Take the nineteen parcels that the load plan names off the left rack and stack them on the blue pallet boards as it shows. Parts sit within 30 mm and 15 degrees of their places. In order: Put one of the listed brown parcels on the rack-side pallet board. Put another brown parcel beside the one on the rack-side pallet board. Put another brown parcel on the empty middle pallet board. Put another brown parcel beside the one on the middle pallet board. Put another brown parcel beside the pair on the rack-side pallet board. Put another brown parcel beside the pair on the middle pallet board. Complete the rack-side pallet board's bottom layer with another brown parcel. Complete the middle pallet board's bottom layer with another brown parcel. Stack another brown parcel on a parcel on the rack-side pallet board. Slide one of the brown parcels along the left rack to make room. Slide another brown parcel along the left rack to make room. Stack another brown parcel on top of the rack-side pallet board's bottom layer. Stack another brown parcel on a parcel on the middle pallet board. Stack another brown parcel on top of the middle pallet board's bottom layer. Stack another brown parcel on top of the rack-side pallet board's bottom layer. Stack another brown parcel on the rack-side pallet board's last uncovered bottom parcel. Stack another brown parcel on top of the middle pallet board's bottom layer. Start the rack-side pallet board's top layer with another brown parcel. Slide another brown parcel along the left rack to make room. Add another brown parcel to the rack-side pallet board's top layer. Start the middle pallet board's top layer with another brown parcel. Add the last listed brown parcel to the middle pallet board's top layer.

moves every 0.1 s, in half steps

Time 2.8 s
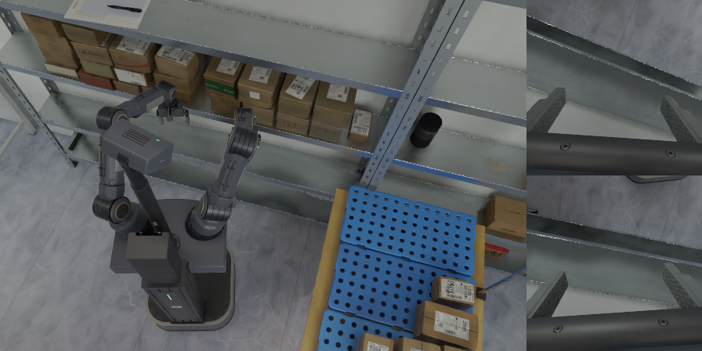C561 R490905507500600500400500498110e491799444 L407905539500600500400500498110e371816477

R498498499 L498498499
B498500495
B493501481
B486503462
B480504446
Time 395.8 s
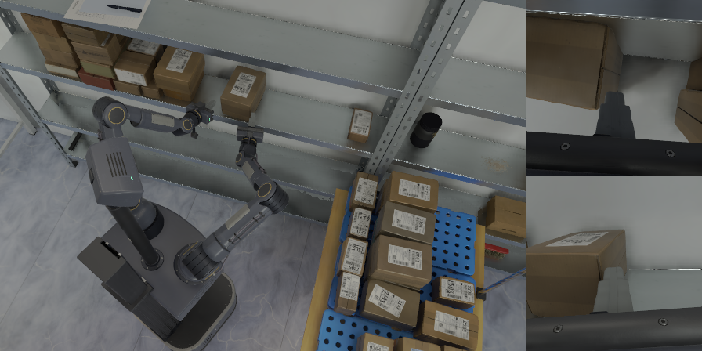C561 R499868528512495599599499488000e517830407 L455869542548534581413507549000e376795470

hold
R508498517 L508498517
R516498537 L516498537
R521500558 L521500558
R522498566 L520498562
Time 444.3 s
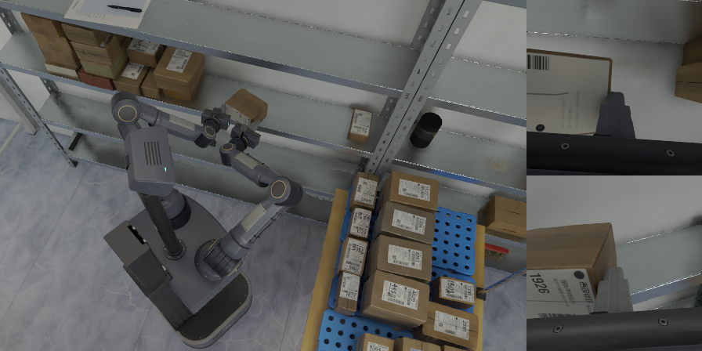C561 R505856508547525585587504451000e528815405 L470856528527534590404499529000e391789470

B509497486
B510497485
B510497485
B510497485
B510497485
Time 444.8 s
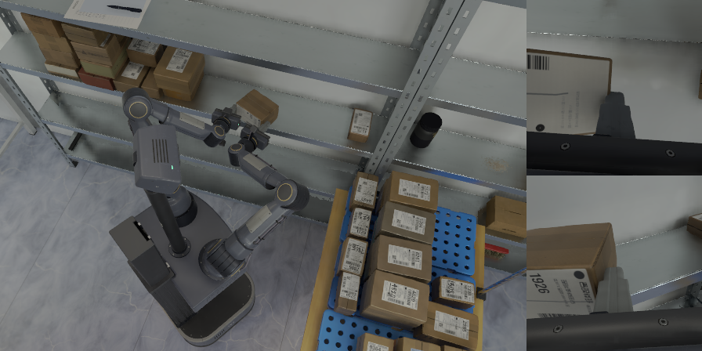C561 R516856506551525582584504446000e533815402 L481856528532534589406499534000e400789474

B510497485
B509497486
B508498488
B507498490
B506498492
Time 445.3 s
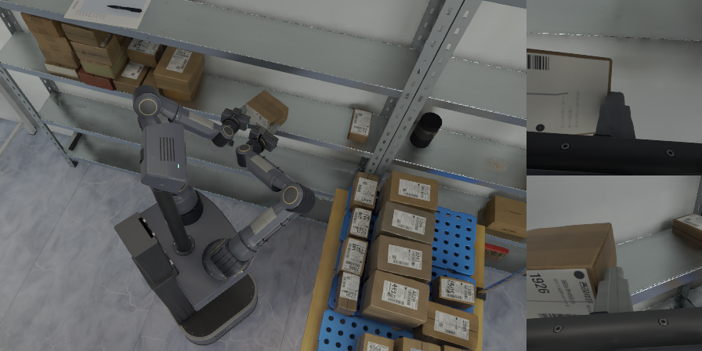C561 R525856504555525580582504443000e537815400 L491856527535534587408499538000e408789478

B504499494
B502500496
hold
B502499498
B503499496
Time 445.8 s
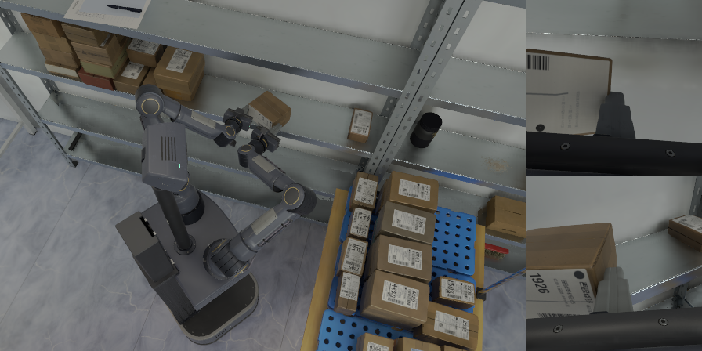C561 R527856504556525579581504442000e539815399 L493856527536534587408499539000e410789478

B505498493
B507498490
B509497488
B509497486
B510497485
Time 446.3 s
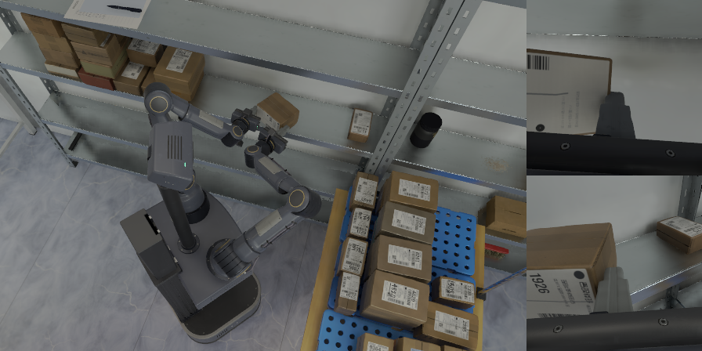C561 R536856501559525577579504438000e542815396 L503856526540534585410499543000e417789481

B510498485
B510497485
B509497486
B508497488
B507498490
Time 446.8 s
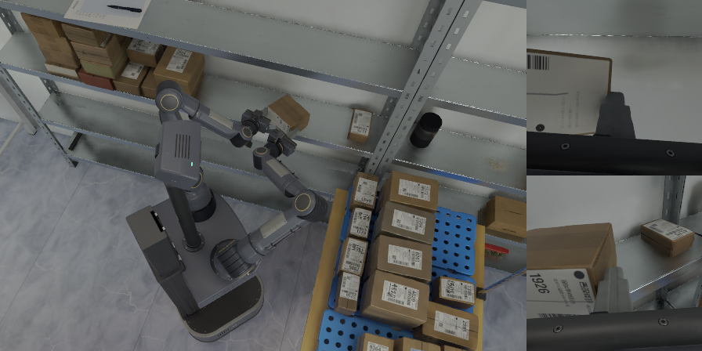C561 R545856498563525574576504435000e547815393 L514856524544534583412499547000e426789483

B506499491
B504499494
hold
hold
hold
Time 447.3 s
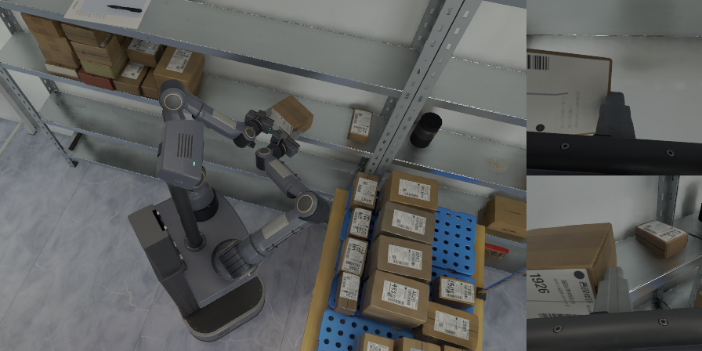C561 R548856497564525573575504434000e548815391 L517856523545534582413499548000e429789484

hold
hold
R489498502503498499500 L539498471499514497500
R504500491503504499500 L564500459499520497500
R527506475503512499500 L596506449499530497500
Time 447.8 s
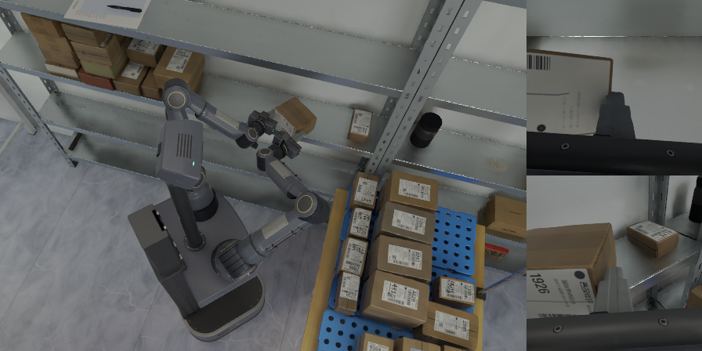C561 R552857494568525569571504429000e549815391 L523857522549534580415499552000e432790487

R542508463504516501500 L613508442498536496500
R550510459504520501500 L621510437497540498500
R553508459503520499500 L623508434497540498500
R553508459503522499500 L621508433498540496500
R555510458503522499500 L622510428498542496500e567538536
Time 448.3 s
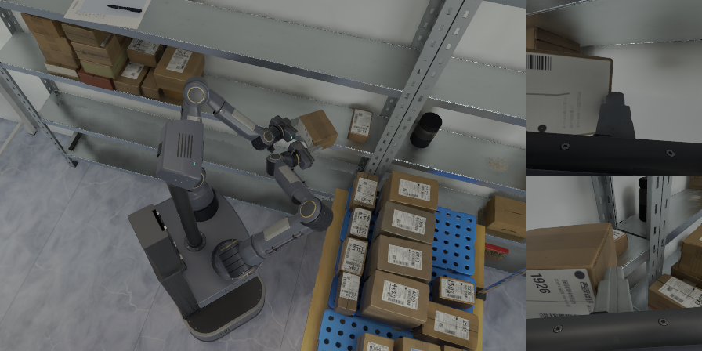C561 R569861481581524553553504416000e551815385 L547860514565534568428499570000e448796496

R556510461503522499500 L620510427498542496500e567540534
R556510464503522499500 L619510426497542498500e567542526
R555510465503522499500 L617510425498540499500e566540521
R555510465503522499500 L614510423498542499500
R558510465503522499500 L614510418497542498500
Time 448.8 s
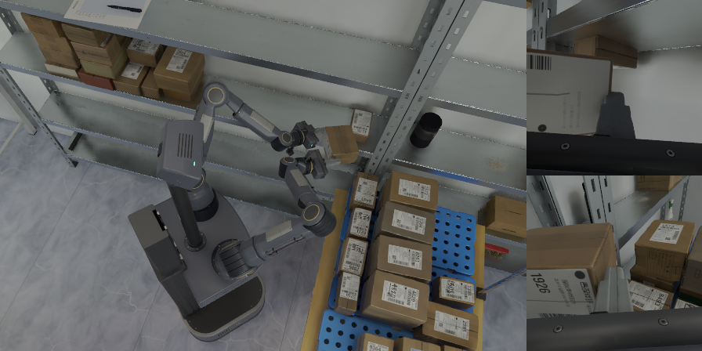C561 R589865466593525528528504404000e554817382 L577865504582534546452498587000e464806503

R557510466504522498500 L611510419497540498500
R559510467504524498500 L611510416497540498500
R560510469503524499500 L609510415497542498500e569552499
R559510470501522498500 L605512414496542499500e568552493
R558510472501522498500 L603512413496540499500
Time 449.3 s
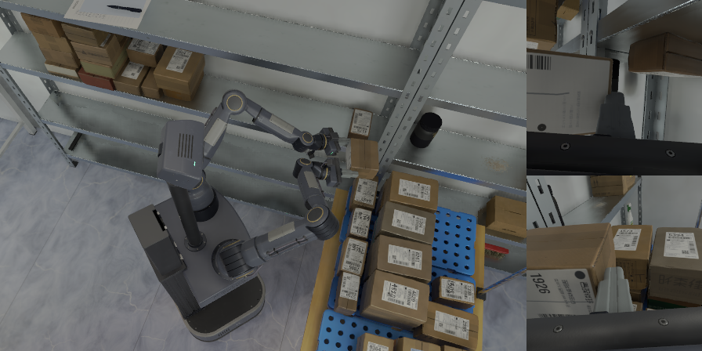C561 R606869453597524503502504400000e556821381 L604869493591534523476498597000e480818503

R554518478501520498500 L591520417497536498500
R543530486504514498500 L574532424497532498500
R525550503504506498500 L545552438
R510566514 L519568450496516499500
R501578523 L507580458e525580524
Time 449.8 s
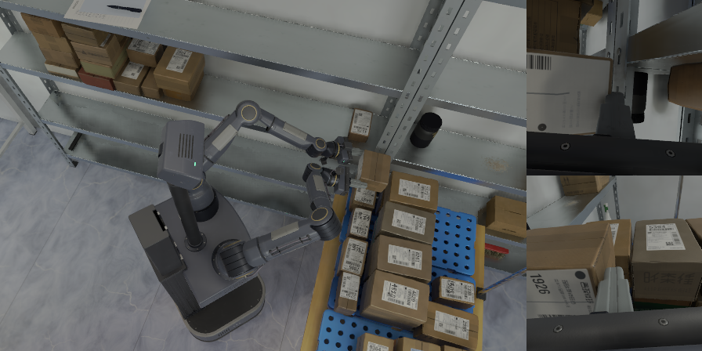C561 R616882447597524491490504401000e560829383 L618882487593534512488498599000e493831501

R500582522 L503584461e523586523
R500582522 L504584459e520584516
R500578522 L503580461e518576510
R500568522 L503572461e515570506
R499556523 L501560460e513560502
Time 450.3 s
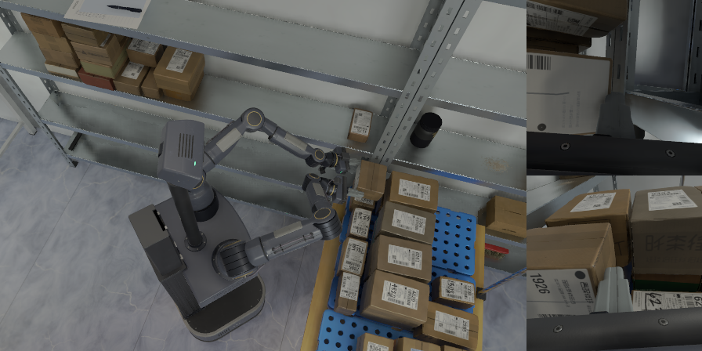C561 R617901447597524491490504401000e564842389 L620901487593534511489498599000e497850505

R495538521 L498540460e510544500
R494524523 L497528459
R495514521 L497518459
R494516520 L497518459
R494516520 L497518459
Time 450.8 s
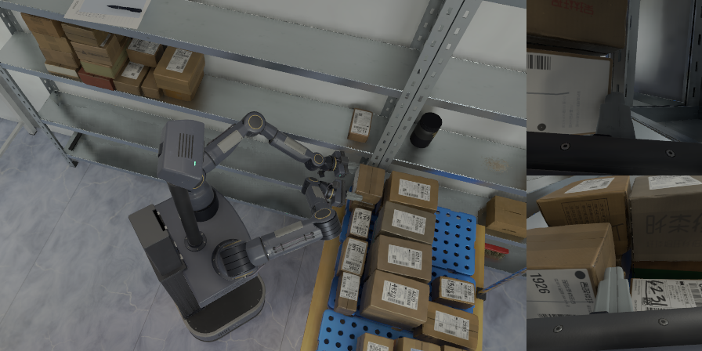C561 R617909447597524491490504401000e565847391 L620909487593534512489498599000e498858506

R494514523 L497518459
R494510523 L496516461
R495510521 L497512459
L497510459
hold
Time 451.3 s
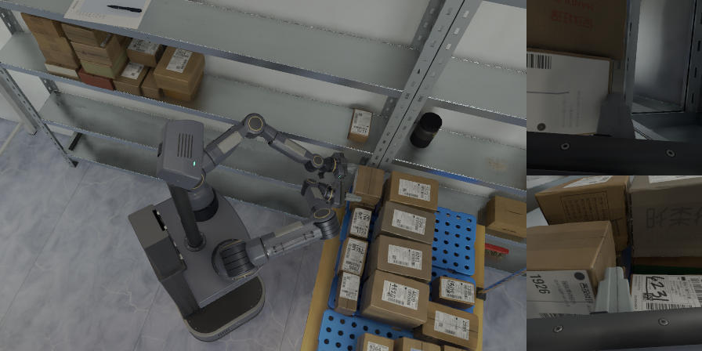C561 R617912448597522491490504401000e565850392 L620912487594533511488499599000e498861506

R495502521
hold
R496502519 L498502460
R495500514 L498502467
R495500507 L499500477
R496500499 L499500484
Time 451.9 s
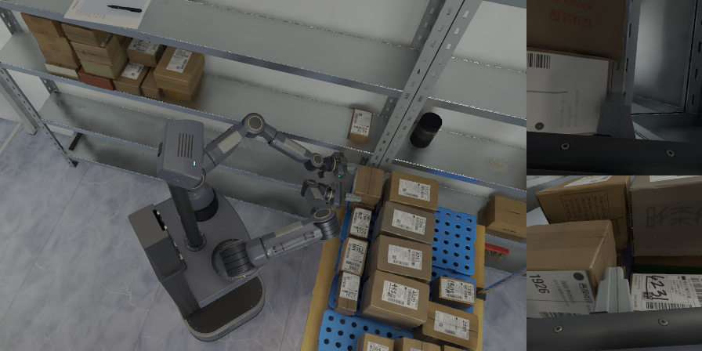C561 R617913447597523492491504401000e565850391 L620912488594534510490500599000e497861506

R496498492 L500498493
R495498489 L501498503
R492496487 L498494513
R472492495 L484490516
R447486503 L470484516
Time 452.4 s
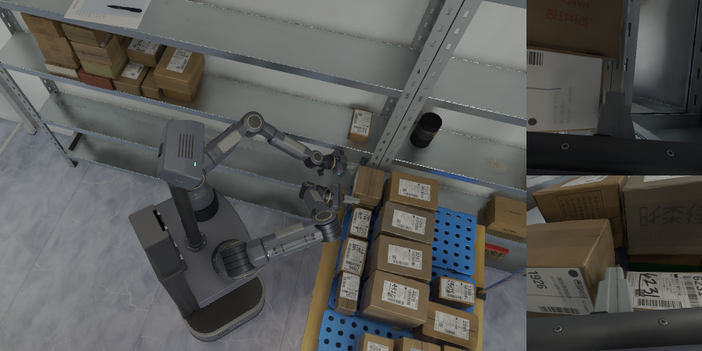C561 R615912445597524494492505400000e566848389 L620912489594534507493500600000e496861508

R433482512 L462480517
R432476514500498500500 L459476518
R439460511498488499500 L453462519500498500500e462472530
R447442510498476499500 L448444520e455454530
R451430508499468497500 L444430522501496498500
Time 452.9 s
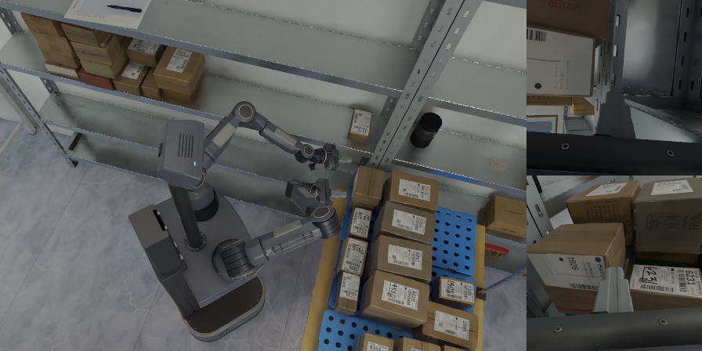C561 R598902449597523505504505400000e563841390 L608902493594534508491499600000e488853515

R451428508501466498500 L443428519
R451428508501466498500 L445432513501498498500
R454432507499470497500 L449436514500496500500
R470458501498482499500 L468460507
R487482501500492500500 L488484504
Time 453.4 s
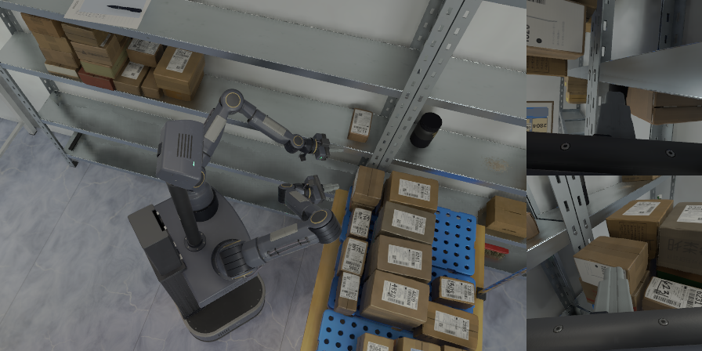C561 R588888450594522527527504404000e560826380 L597888496594533511489499599000e476837518

L498500499
hold
hold
hold
R497488501500494500500 L477492494498496499500
R498476503500486500500 L455488488498490499500e477490509
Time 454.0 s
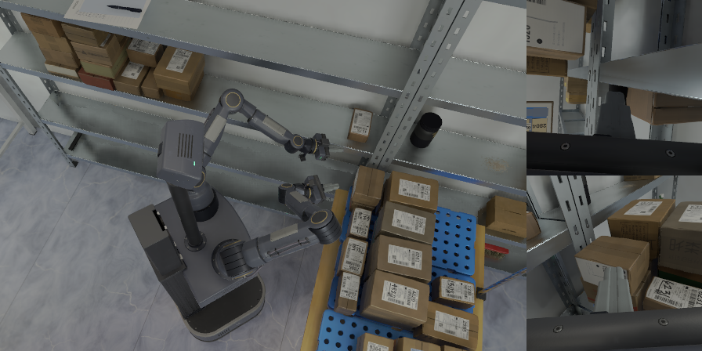C561 R588887451593522529529504404000e559825378 L596888496594533512488500599000e475836518

R494462505501476498500 L427480479497486501500e467476506
R491454506501468498500 L407476473497482501500e462464503
R490446508501466498500 L395472469496478499500
R489446509500466500500 L397474470496478499500
R489448509500466500500 L397476473494478501500e469456489
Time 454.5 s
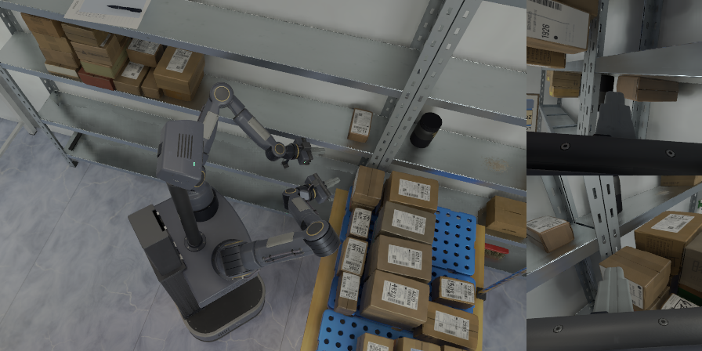C561 R586876453583521552553505415000e554814363 L573883490591534525472503596000e466827518

R490446508500464500500 L396476472494478501500e471456485
R487446508501464498500 L395474469494478501500e475456480
R487448508501466498500 L397474470494478501500e477456477
R488458507501472498500 L415480476496482499500e483464479
R492468504500480500500 L438486484497486501500e491474482
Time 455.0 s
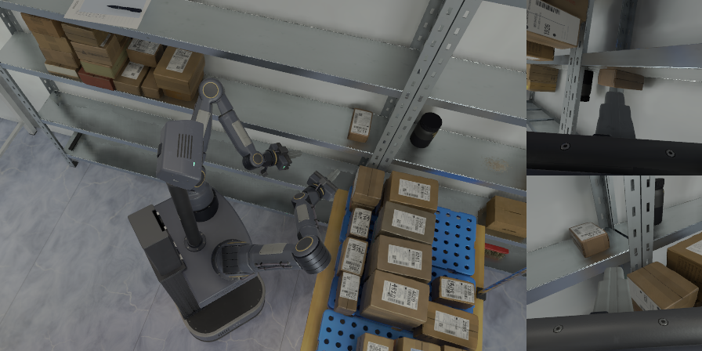C561 R584863455564520574575504434000e544806348 L548877483584536540455507589000e458816514

R496484502500488500500 L468492490
R497492501 L488496497500496500500
L498498499
hold
hold
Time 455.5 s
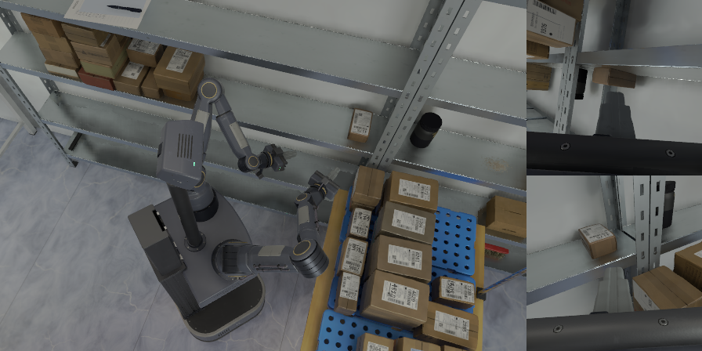C561 R584861455560520577578504438000e543805345 L544876482583536543452507587000e458814512

hold
hold
R497498501
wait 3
B502497504
B508487514
R498500499 B516473529
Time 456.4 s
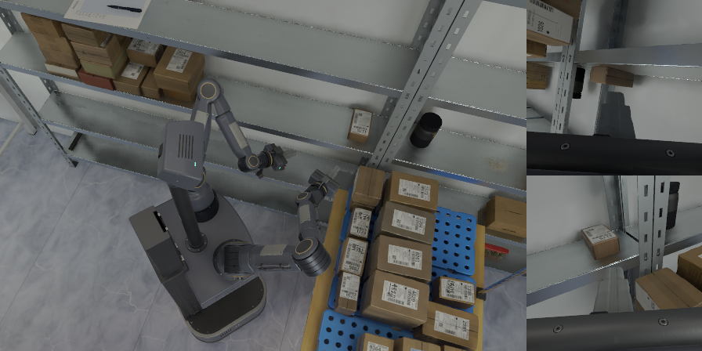C561 R584860458558520579580504440000e546805346 L544876483582536545450508586000e458814512

B523460541
B528452550
B530451552
B529454550
B523462541
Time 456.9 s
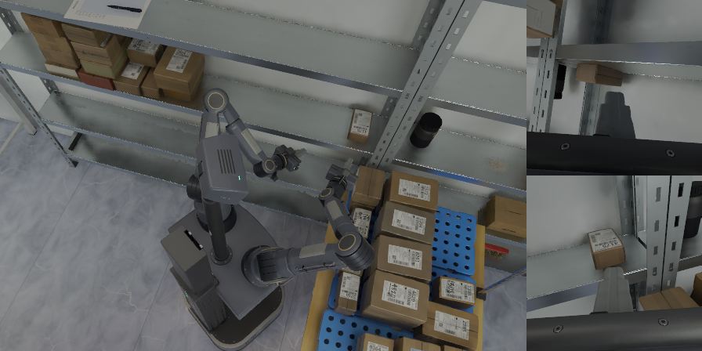C561 R598861468544520588589504455000e577805352 L554876486573536558435507576000e464814500

B516472530
B508487514
hold
hold
hold
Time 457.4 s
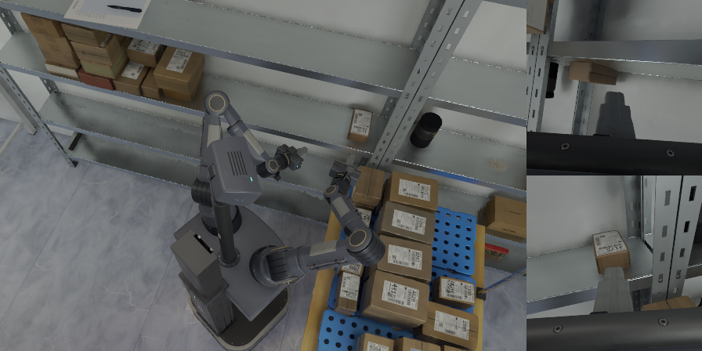C561 R599861471540520589591504458000e587805355 L555876488571536561433507574000e465814497

hold
hold
hold
hold
R513498495500498500500 L511498502492494490500
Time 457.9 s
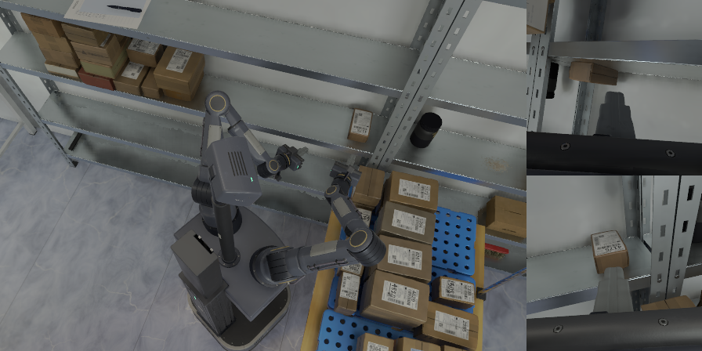C561 R600861471540520589591504458000e587805355 L556876488571536561432508573000e465814497

R531498490 L524496507482488480500
R552498485500496500500 L544494511471480468500
R564498481500494500500 L553492515463474458500e547560530
R574500478500492500500 L559492516460470453500e553570532
R572498479500492500500 L558492518458470452500e555568523
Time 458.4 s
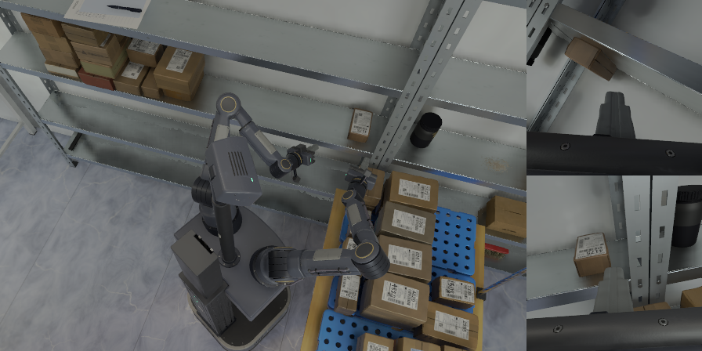C561 R616861467536521591593504463000e590810346 L569875491568532566429550550000e475825503

R572498476500492500500 L561492517459470450500e556566517
R571496478501494498500 L558492518461470451500e553562512
R574498478501494498500 L559494516460470453500e554564506
R572498479500492500500 L556492517458470452500e552562502
R571498478500492500500 L556494517460472453500e551558496
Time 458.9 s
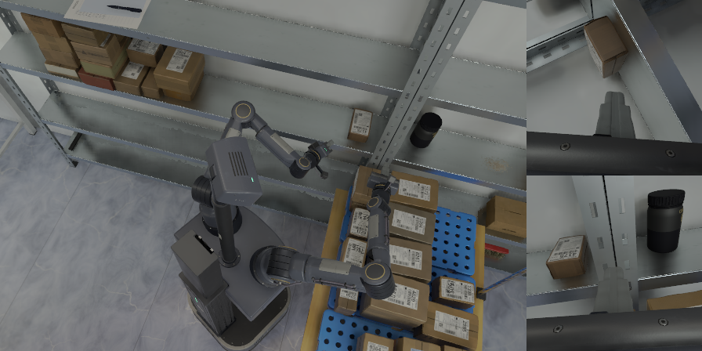C561 R633861462531521593595504468000e598825335 L583873495563530572448584511000e489841505

R571496478500494500500 L557494520460470453500e552556492
R564498481500494500500 L559494523464474456500e546552490
R552498485 L559496533470478462500e540546488
R531498490501496498500 L565498557480486476500e528534490
R509496497 L569498576492494490500
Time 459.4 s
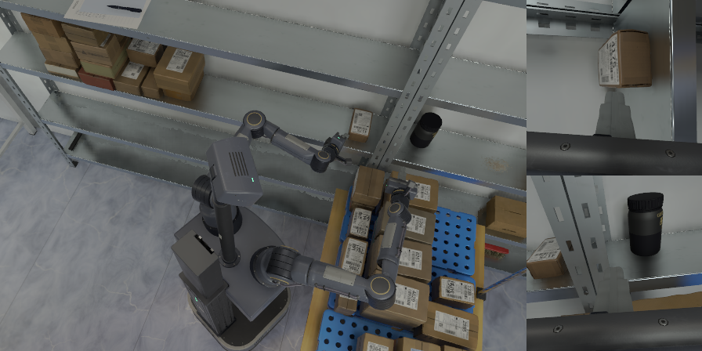C561 R649861457526521594596504473000e603841330 L601873506557532576481595475000e500854503

L569498586
L570500585
L569502569
L565502547e541516472
L551500525e538514473
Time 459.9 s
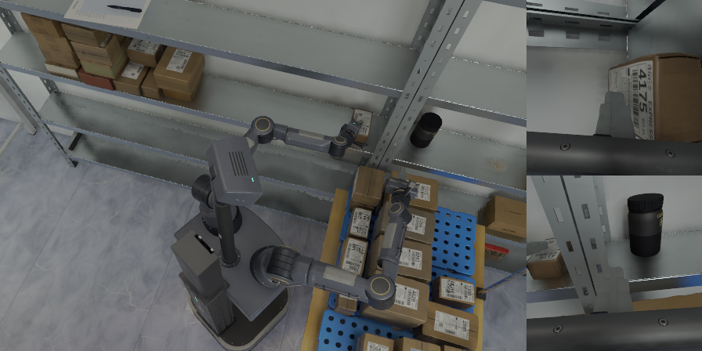C561 R649861457526520594596504473000e603841330 L619874523557531576482595475000e508856497

L536498515e530510477
L517498507
hold
R497498501
hold
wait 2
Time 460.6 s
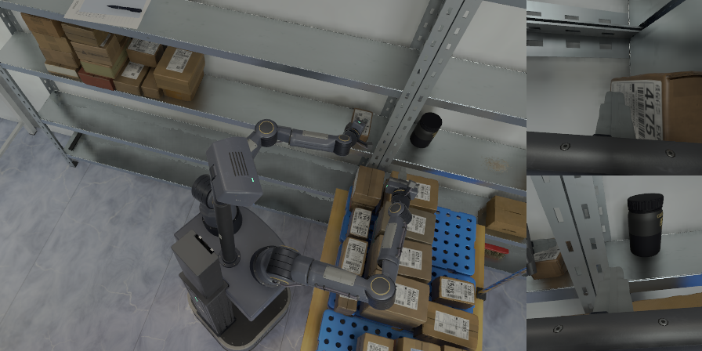C561 R649861458526520594596504473000e604842330 L623874525557531576481595476000e512857495

hold
L496496502
R494496501
hold
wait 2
L496502499
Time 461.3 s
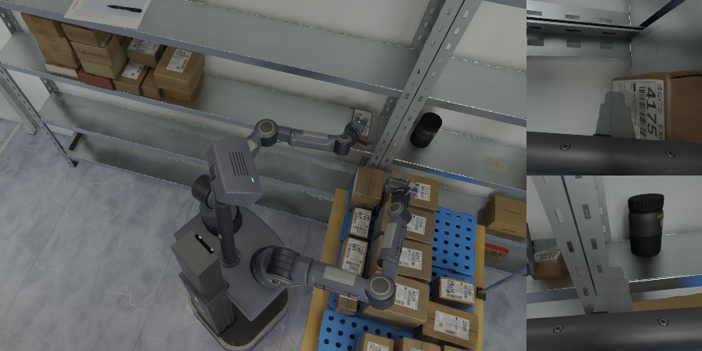C561 R648861458526520594596504473000e603841330 L623874525557531576481595476000e512857495

L496506499
L497510501
L497510501
L497510501
L496510499
